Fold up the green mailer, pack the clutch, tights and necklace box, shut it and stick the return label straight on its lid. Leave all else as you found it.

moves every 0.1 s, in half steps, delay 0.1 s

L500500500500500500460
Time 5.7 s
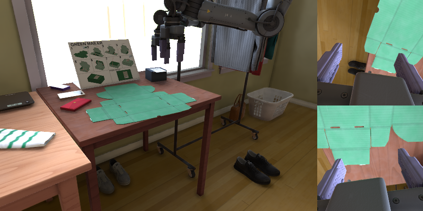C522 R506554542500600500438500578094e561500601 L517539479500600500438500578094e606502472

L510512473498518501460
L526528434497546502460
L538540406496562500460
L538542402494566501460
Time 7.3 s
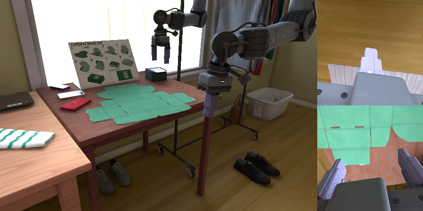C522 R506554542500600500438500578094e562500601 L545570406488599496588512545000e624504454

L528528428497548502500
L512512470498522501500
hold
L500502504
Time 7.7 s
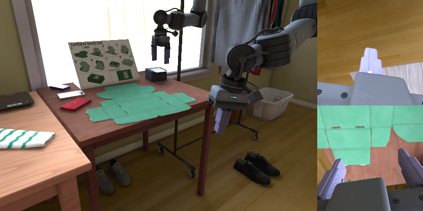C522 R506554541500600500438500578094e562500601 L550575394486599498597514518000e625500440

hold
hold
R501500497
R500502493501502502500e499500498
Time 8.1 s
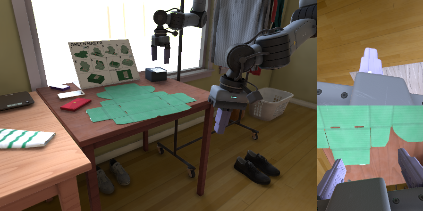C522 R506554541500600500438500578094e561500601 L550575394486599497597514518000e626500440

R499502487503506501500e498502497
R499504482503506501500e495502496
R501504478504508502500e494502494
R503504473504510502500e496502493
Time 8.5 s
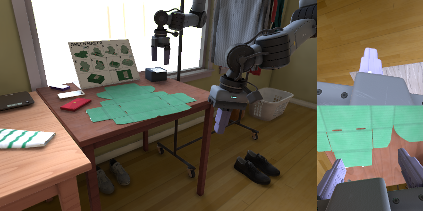C522 R506555538499600502441498581094e561501601 L550575394486599497597514518000e626500440

R502506468502510503500e495504491
R504506463501512506500e494506490
R506506459501512506500e494504490
R512508456501512506500e493504488
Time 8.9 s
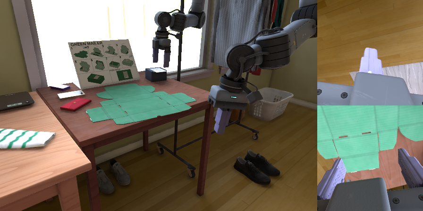C522 R507556531496600505448494585094e559501599 L550575394486599497597514518000e626500440

R512508454500514507500e493504488
R516508451499516505500e494506485
R520508451497516506500e494506485
R525508451495514507500e493504488
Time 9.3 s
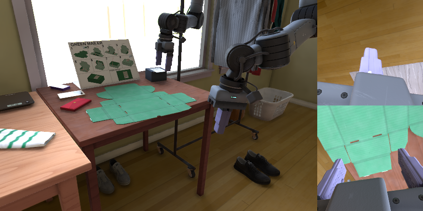C522 R510558521492599506458491590094e556502597 L550575394486599497597514518000e626500440

R528508453494514506500e493504488
R529508455493514504500e495504487
R531508459493514504500e495504487
R534508464495512503500e496502489
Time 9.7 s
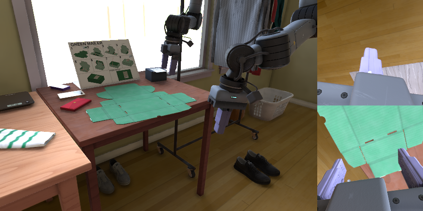C522 R516560510487599503468493594094e554503594 L550575394486599497597514518000e626500440

R533508469494512501500e496502489
R531508473493512500500e498502492
R529508478493510500500e498502492
R527506482496508500500e496502493
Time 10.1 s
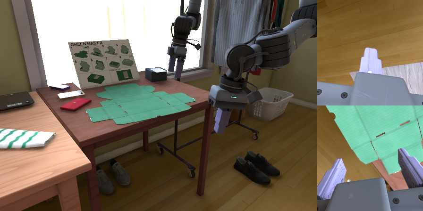C522 R523562504486599500477497597094e552503592 L550575394486599497597514518000e626500440

R522504487496506500500e496502493
R519504489497504499500
R515504494497504499500
R509502495
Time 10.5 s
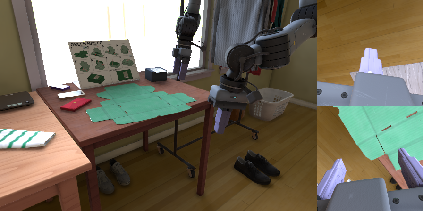C522 R528563501486599498481499598094e551504591 L550575394486599497597514518000e626500440

hold
hold
hold
R501500502
hold
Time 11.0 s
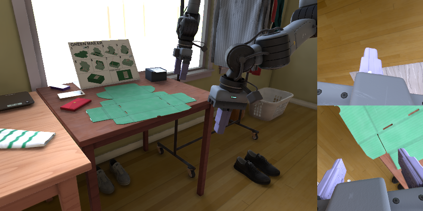C522 R529563501486599497481500598094e550504591 L550575394486599497597514518000e626500440

B501501497
B502502490
B503503482
B505505474
B507506466
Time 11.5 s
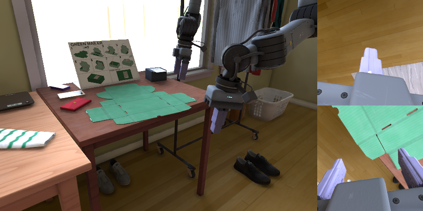C522 R528563502486599498484500599094e552504591 L546575394486599498598514515000e623500438

B509507459
B510509452
B512510445
B513511440
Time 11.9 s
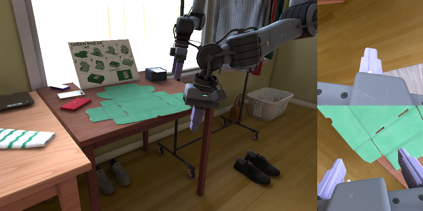C522 R524563507486599499496500600094e559504592 L529575398486599500599514503000e611500432

B514511435
B515512430
B515513426
B516513423
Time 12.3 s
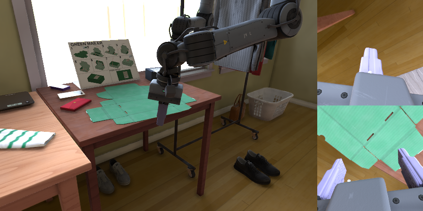C522 R520563515486599502516500599094e571504592 L503576407486599502598514484000e590500425

B517514421
B518514419
B517514418
B517514419
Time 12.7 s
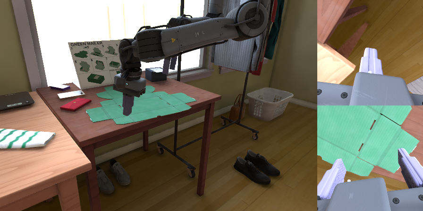C522 R517563526487599505539500592094e585504588 L475575425487599506591514461000e563500421

B517514420
B517514421
B516513424
B516512428
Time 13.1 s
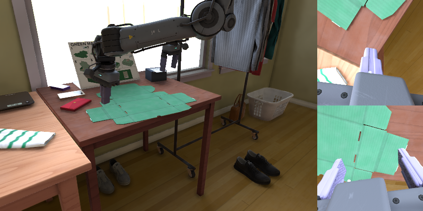C522 R517563537489599508561500579094e599504581 L451575451489599508578514439000e536500425

B515512432
B513511436
B512510441
B511509448
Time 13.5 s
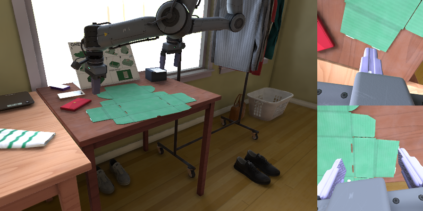C522 R519563547491599511576500565094e608504573 L436575477491599511564514424000e514500433

B509508455
B508507462
B506506469
B505505476
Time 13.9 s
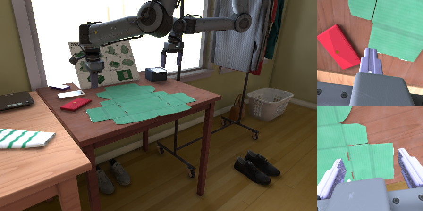C522 R522563554492599512585500553094e613504566 L430575496493599512552514416000e500500442

B503503484
B502501493
hold
hold
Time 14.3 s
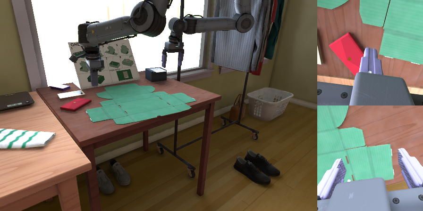C522 R523563556493599512587500548094e615504564 L428575503493599512548514413000e496500445

hold
hold
hold
R499548498500500500460
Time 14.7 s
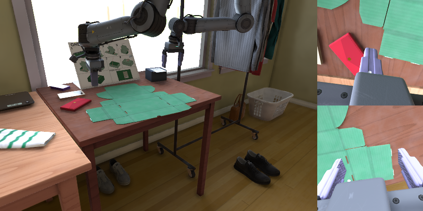C522 R523563556493599513587500549094e615504564 L428575503493599512548514413000e496500445

R499590498500500500460
R499566503500500500460
hold
hold
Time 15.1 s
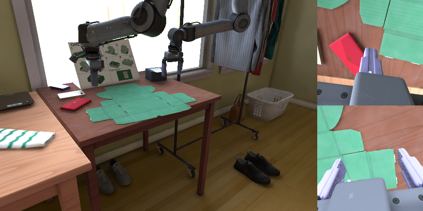C522 R523575556493599513587500549089e612503569 L428575503493599512548514413000e496500445

R499500498500500500460
R500500500500500500460
R500500500500500500460
R500500500500500500462
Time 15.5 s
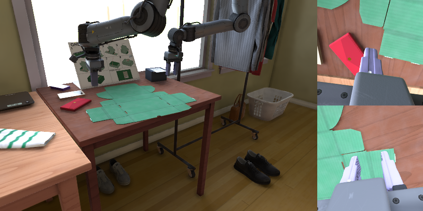C522 R523575556493599512587500549031e612503569 L428575503493599512548514413000e496500445

hold
hold
hold
R498538501 L500538500
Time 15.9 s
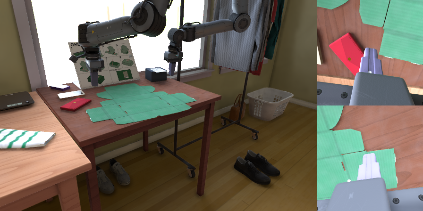C522 R523575556493599512587500549000e612503569 L428575503493599512548514413000e496500445

R499576503 L500576500
R500588504 L499588498
R500586504 L498586501
R498576504 L499576498
